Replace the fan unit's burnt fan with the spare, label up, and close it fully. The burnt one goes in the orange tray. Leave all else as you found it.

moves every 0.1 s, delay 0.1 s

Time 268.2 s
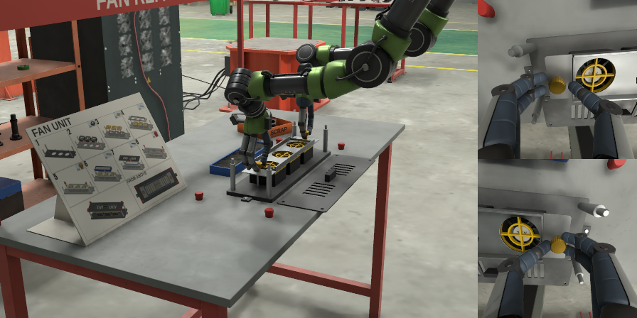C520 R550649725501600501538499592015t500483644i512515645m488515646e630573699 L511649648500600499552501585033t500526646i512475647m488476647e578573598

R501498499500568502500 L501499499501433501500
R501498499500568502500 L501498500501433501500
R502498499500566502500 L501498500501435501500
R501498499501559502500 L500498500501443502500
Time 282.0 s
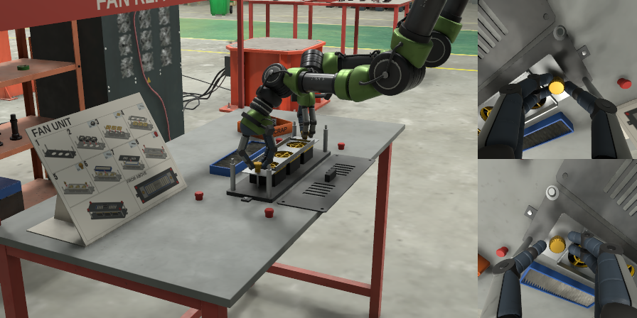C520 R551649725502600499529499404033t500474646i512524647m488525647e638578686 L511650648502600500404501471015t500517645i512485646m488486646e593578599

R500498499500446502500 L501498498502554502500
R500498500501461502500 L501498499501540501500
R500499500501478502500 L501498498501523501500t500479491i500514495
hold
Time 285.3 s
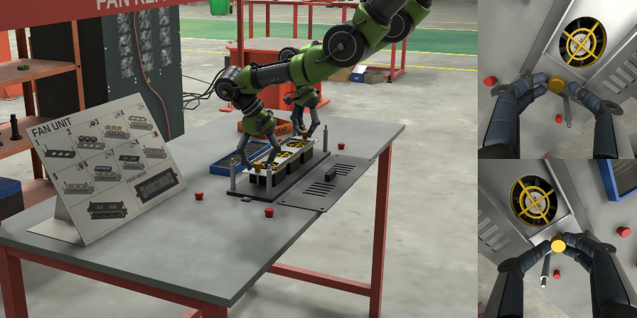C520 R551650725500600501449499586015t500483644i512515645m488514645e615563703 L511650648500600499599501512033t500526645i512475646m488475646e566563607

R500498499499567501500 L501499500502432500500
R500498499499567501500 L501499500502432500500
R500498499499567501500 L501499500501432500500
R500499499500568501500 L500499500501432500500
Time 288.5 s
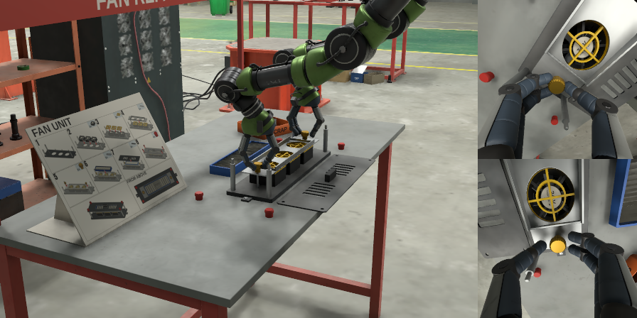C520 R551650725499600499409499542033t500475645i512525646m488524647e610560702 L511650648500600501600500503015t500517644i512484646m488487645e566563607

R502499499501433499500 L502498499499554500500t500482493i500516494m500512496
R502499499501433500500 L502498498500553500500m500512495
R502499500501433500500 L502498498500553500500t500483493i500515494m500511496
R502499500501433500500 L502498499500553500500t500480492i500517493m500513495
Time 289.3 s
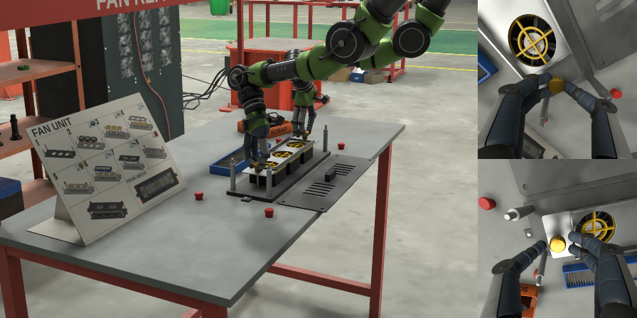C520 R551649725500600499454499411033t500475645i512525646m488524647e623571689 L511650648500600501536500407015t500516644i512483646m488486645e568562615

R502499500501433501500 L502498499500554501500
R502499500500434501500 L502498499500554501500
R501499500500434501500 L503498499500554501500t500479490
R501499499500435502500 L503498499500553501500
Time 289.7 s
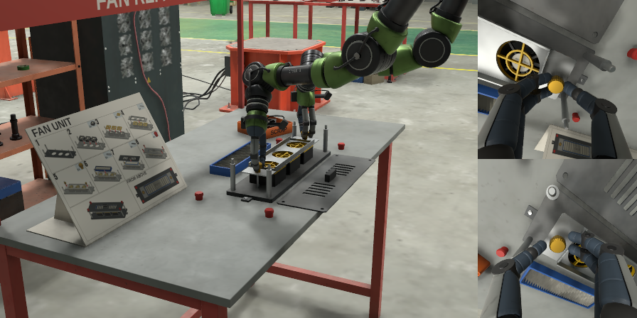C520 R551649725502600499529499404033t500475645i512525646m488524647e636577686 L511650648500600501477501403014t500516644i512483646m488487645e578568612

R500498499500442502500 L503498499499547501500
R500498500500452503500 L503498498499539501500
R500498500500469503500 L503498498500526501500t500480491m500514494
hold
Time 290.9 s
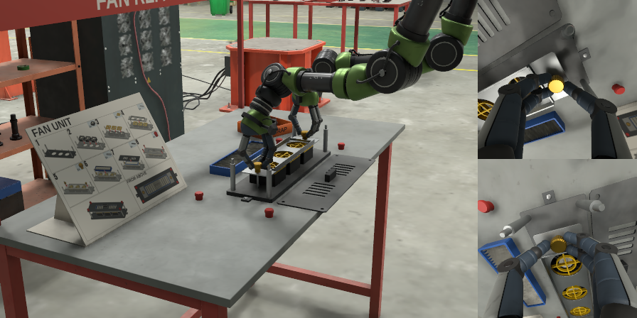C520 R550649725500600499577499436020t500481645i512517646m488520647e646580685 L510650649500600500411500455014t500516644i512483646m488488645e591577602

R502499499501557500500t500501500i500499500m500499500 L503498496501537500500t500482492i500520491m500510495
R502499499501561500500t500511496i500493498m500493498 L503498495501537500500t500481491i500517493
R501498499501563500500t500521491i500487495m500487495 L503499494500537501500t500482492m500507496
R501498499501564500500t500525488i500482493m500482492 L502498494500536501500t500483493i500517494
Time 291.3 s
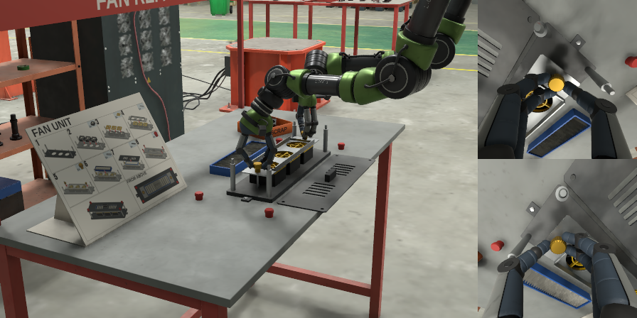C520 R551650725500600499524499403017t500482645i512515646m488518647e639579685 L511650650500600500400500494012t500516644i512481647m488493644e595579597

R500497498501563499500t500522490i500485494m500481492 L502498494501536501500m500505497
R500496498501556499500m500480492 L502498493501532500500t500484493
R498496498501546499500t500519491i500489495m500478491 L501498493501526500500
R497496499501530500500t500517493i500493497 L500499493501517500500
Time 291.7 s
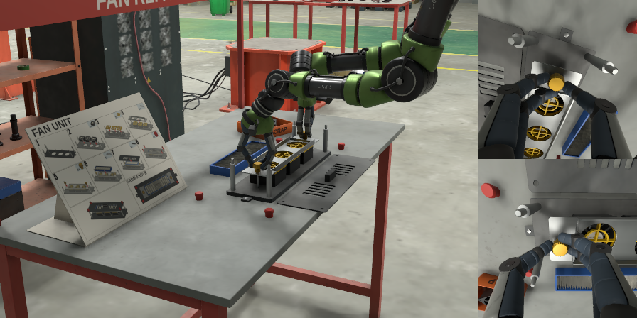C520 R552650725500600499457499410011t500486644i512509644m488520647e627574688 L511650650500600500405500533010t500516644i512481647m488495643e597580594

Rt500515494i500496498m500479492 Lt500485493i500516494m500501498
Ri500498499 Lt500486494m500500499
Rt500514494m500479492 L500499493500501500500
Rt500513494i500499499m500480492
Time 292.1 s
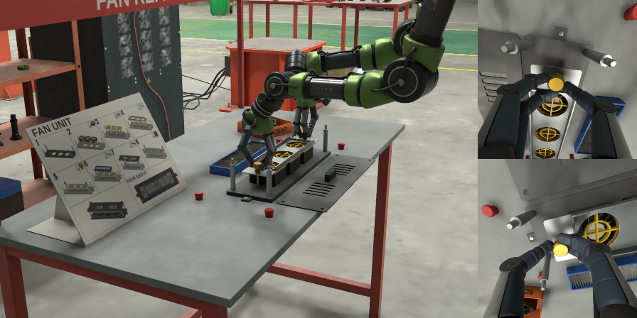C520 R552650725501600500441500419011t500486644i512508644m488521647e623571689 L511650650500600501409499542010t500515644i512480647m488496643e598580593

Rt500512495i500500499
Rm500478492
Rt500506498i500500499m500488497 L500498493t500493497i500508497
R495495500t500499500i500499500m500499500 Lt500501500i500501500
R495490500t500498500i500501500m500501500 L500493492t500501500i500499500m500498500
R495482500t500497500i500503500m500502500 L500484493t500502500i500497500m500496500
R495475500t500497500i500505500m500503500 L499477493t500503500i500496500m500495501
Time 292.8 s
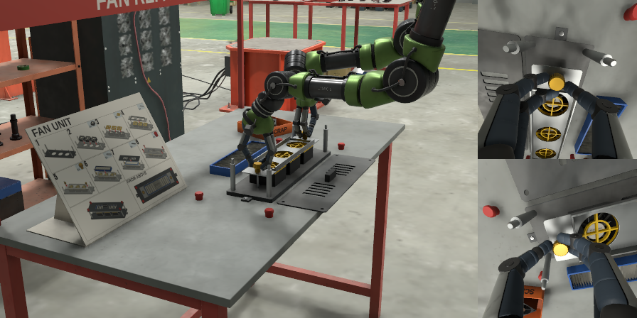C520 R553649725501600500441501420015t500484644i512509645m488524647e622571689 L511649650500600500410500543014t500518644i512479647m488496643e598580593

R495472500t500492500i500513500m500507499 L498475494t500507500i500492500m500485502
R499480499t500487501i500518500m500509499 L498480495t500512501i500491500m500478502
R500489499i500516501m500505499 Lt500510501i500494500m500481502
Rt500492501i500510501m500501500
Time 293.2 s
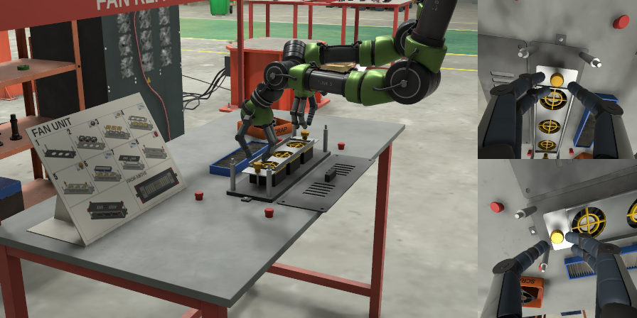C520 R551642724500600500441500420035t500475645i512524645m488530647e623571689 L511642647500600500410500543035t500527645i512472647m488478645e599581592

hold
R502499500 L502498501m500498501
hold
R501499498500499500500t500495500i500505500m500504500 L502497499
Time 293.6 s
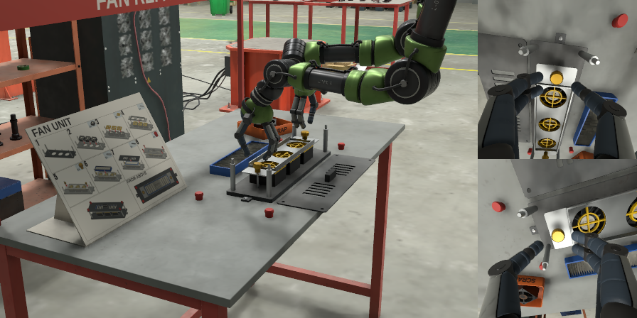C520 R551641725500600500440500420043t500469645i512530646m488530647e623571689 L511642648500600500410500543043t500530645i512470647m488470646e599581592

R497499495500492500500t500487500i500513500m500513500 L501491499
R493500490500483500500t500479500i500521500m500521500 L501482499
R488500485500472500500t500478500i500522500m500522500 L501467495500497500500
R484500481500465500500 L502457488500493500500
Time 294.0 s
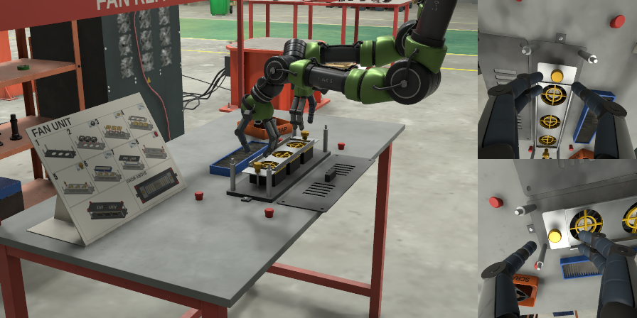C520 R550641723500600500450500414073t500455646i512544647m488544647e624572688 L511638648500600500410500543043t500531645i512470647m488470647e599581592

R481499479500460500500i500508500 L504458472500483500500
R481500477500457500500 L505468456500474500500
R480500477500456501500 L506481444500466499500
R480499477500456501500 L506491438500462499500
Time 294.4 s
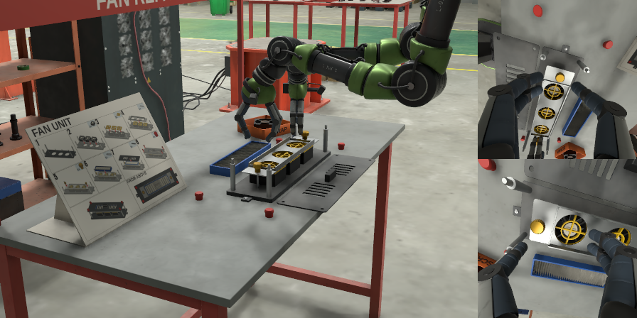C520 R543642716501600500493500400095t500443645i512555647m488555647e626573685 L512626638500600501403499524043t500531645i512470647m488470647e602581589

R480499477500457501500 L506497435499461500500
R480500477500457501500 L506500435499460500500
R480501477500457501500 L506500436499461500500
R480500478500457501500 L506500439499462500500
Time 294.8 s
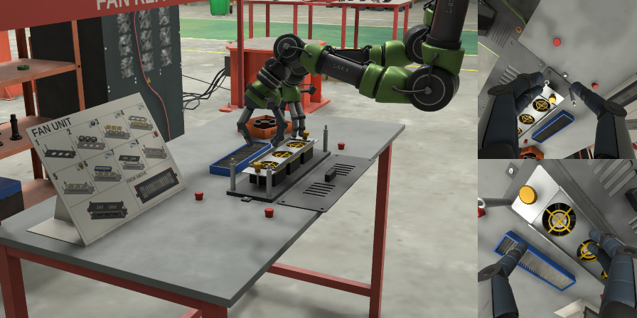C520 R536642708501600500542500409095t500443645i512556647m488555647e628575682 L514624617500600501402500480043t500531645i512470647m488470647e608583584

R481500479500459501500 L505500445499466500500
R483499480500462501500 L505501454499471500500
R486499484500469501500 L504503468499480500500
R490499488499476501500 L503505481499489500500
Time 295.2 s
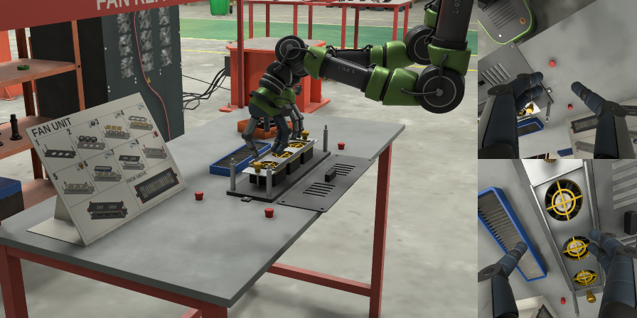C520 R530642701501600501579500438095t500443645i512556647m488555647e629575682 L516625600500600501417500445043t500531645i512470647m488470647e611583582

R494500493499485501500 L502505491499495500500
R497500496499491501500 L501504496
L501502499
R500499499500498500500
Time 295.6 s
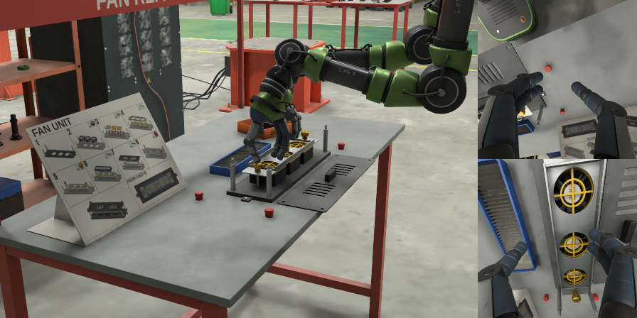C520 R527642699500600500588500453095t500443645i512556647m488555647e628575682 L516626596500600500421500439043t500531645i512470647m488470647e612583581

hold
hold
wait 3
R502499501 L501499501
L501499502
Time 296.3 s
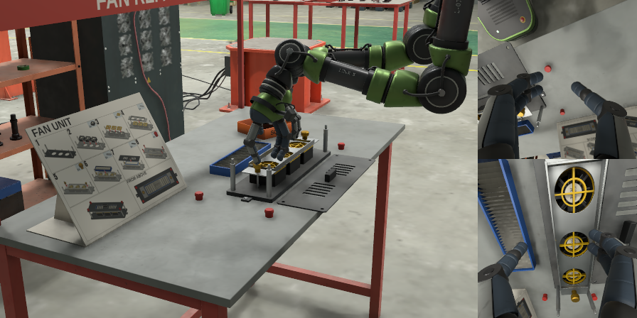C520 R527642699500600500589500454095t500443645i512556647m488555647e628574682 L516627596500600500421500439043t500531645i512470647m488470647e612583581

hold
R501499501
hold
hold
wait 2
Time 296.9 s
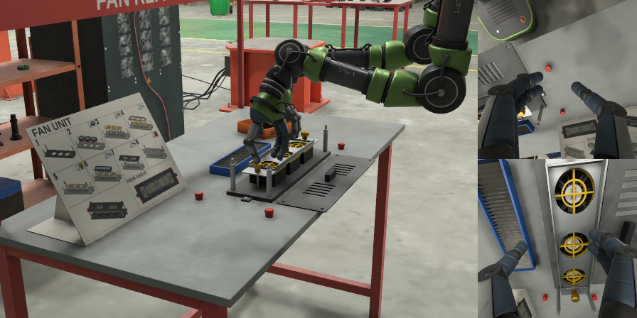C520 R527642699500600500589500454095t500443645i512556647m488555647e628575682 L516627597500600500421500439043t500531645i512470647m488470647e612583581

B507500500
B518500500
B531500500
B540499500
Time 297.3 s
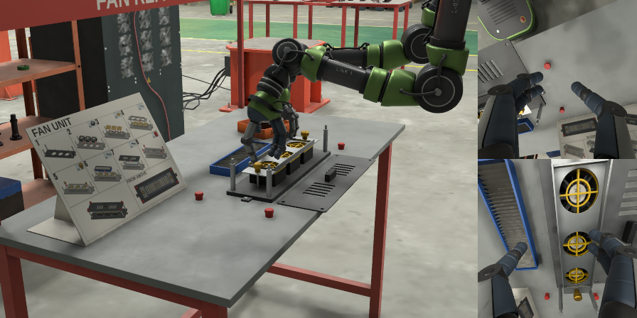C520 R524641700500600500589500454095t500443645i512556647m488555647e625574683 L513626598499600500421500439043t500531645i512470647m488470647e609583583

B546499500
B547499499
B543500499
B534500500
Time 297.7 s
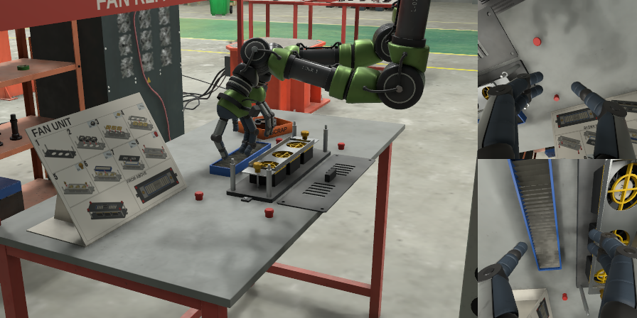C520 R506643711501600500589499454095t500443645i512556647m488555647e609574692 L494627609500600500421500439043t500531645i512470647m488470647e593583591

B523500500
hold
hold
hold
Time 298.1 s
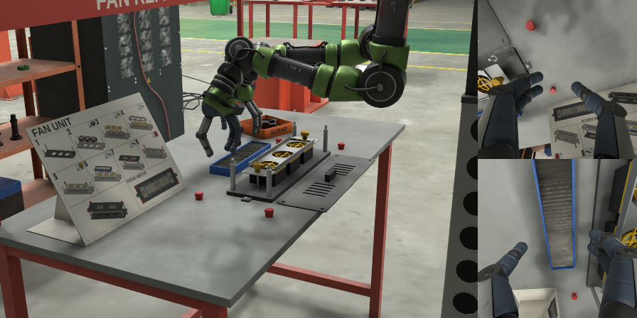C520 R499642714501600500589499454095t500443645i512556647m488555647e601575697 L487627612500600500421500439043t500531645i512470647m488470647e584583596

hold
hold
hold
hold
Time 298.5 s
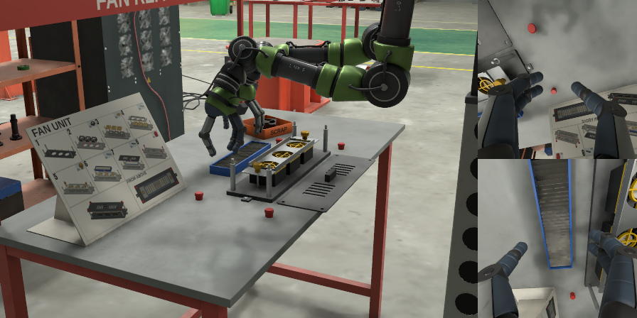C520 R500642714500600500589500454095t500443645i512556647m488555647e601574697 L489627612500600500421500439043t500531645i512470647m488470647e584583596

hold
hold
hold
hold
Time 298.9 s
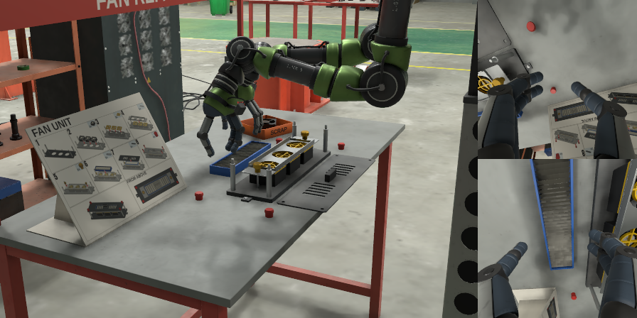C520 R500642714500600500589500454095t500443645i512556647m488555647e601575697 L488627612500600500421500439043t500531645i512470647m488470647e584583596

hold
hold
R501509500
R501518500
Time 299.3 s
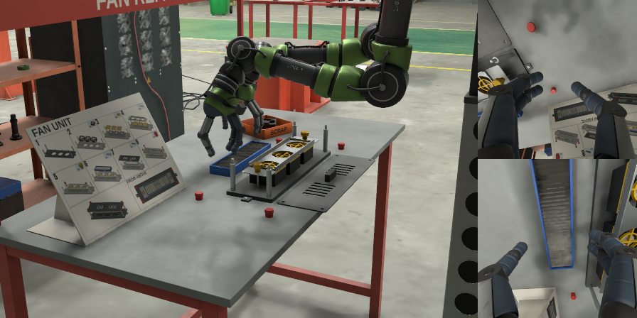C520 R499642714500600500589500454095t500443645i512556647m488555647e600574697 L488627612500600500421500439043t500531645i512470647m488470647e584583596

R502529499
R501533499
R502529499
R501521500
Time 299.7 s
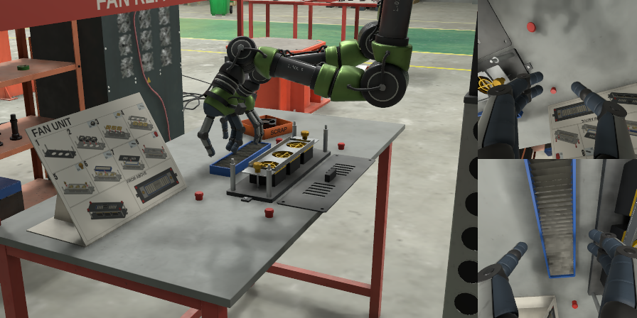C520 R500652714501600500589499454095t500443645i512556647m488555647e599574697 L488627612500600500421500439043t500531645i512470647m488470647e584583596

R501512500
R501507500
hold
hold
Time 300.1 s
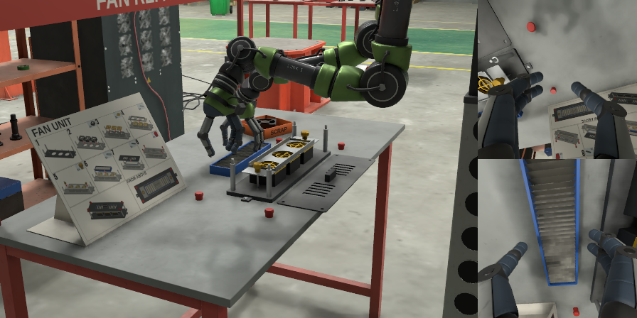C520 R500656714501600500589500454095t500443645i512556647m488555647e597573697 L488627612500600500421500439043t500531645i512470647m488470647e584583596

hold
R501508500500499501500
R502516500
R502520500
R501518500
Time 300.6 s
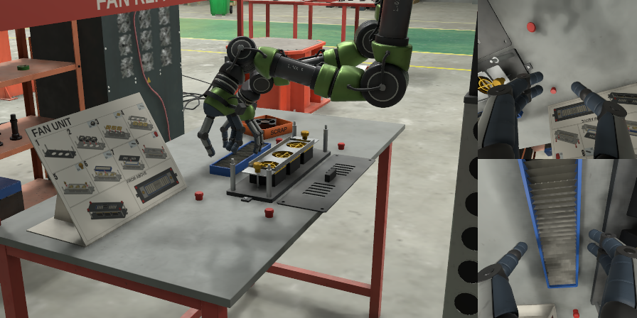C520 R500659714500600500589500454095t500443645i512556647m488555647e596572697 L488627612500600500421500439043t500531645i512470647m488470647e584583596

R501511500
hold
hold
R502500500
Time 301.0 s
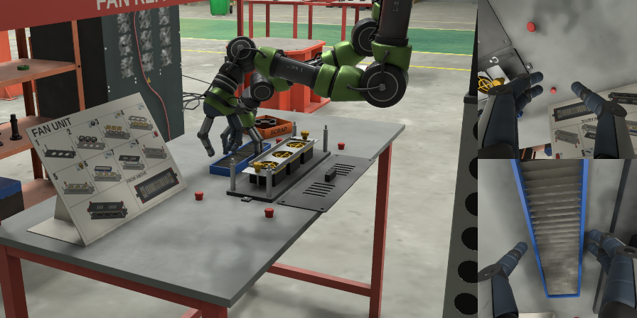C520 R500663714500600500589500455095t500443645i512556647m488555647e594571697 L488627612500600500421500439043t500531645i512470647m488470647e584583596

hold
hold
Rt500509500i500492500m500492500
Rt500512500i500488500m500489500
Rt500512500i500488500m500489500
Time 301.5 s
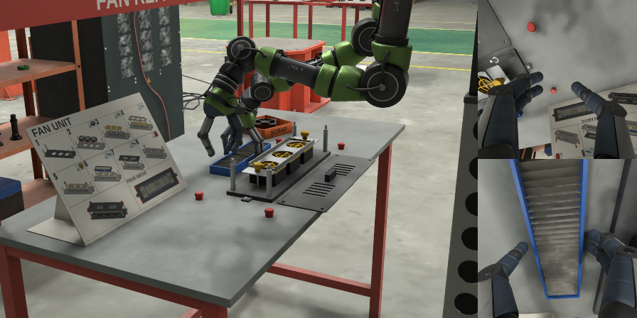C520 R500664714500600500589500455088t500447645i512552647m488552647e594571697 L488627612500600500421500439043t500531645i512470647m488470647e584583596

R501499500t500501500i500499500m500499500
Rt500505500i500497500m500497500
Rt500510500i500493500m500493500
Rt500515498i500488499m500489499
hold
Rt500514498i500487499m500488499
Rt500514499
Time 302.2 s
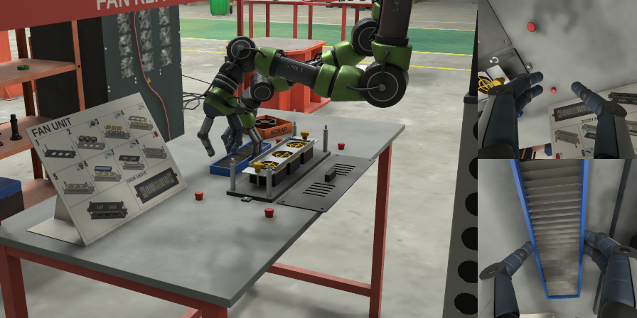C520 R500664714500600500589500455072t500456645i512545646m488545647e594571697 L488627612500600500421500439043t500531645i512470647m488470647e584583596

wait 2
R501492500
R501484500
R501471500
R502460500
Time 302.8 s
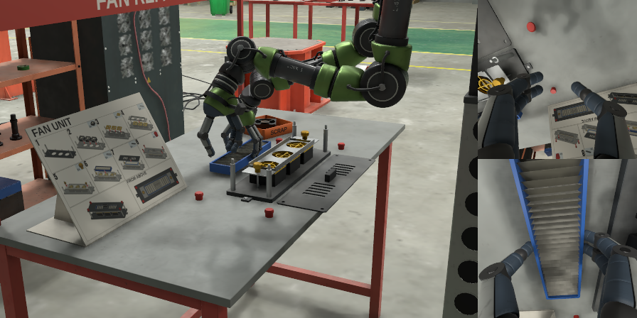C520 R500661714500600500589500455072t500456645i512545646m488545647e595572697 L488627612500600500421500439043t500531645i512470647m488470647e584583596

R504449498
R509446494
R521453482
R534464470
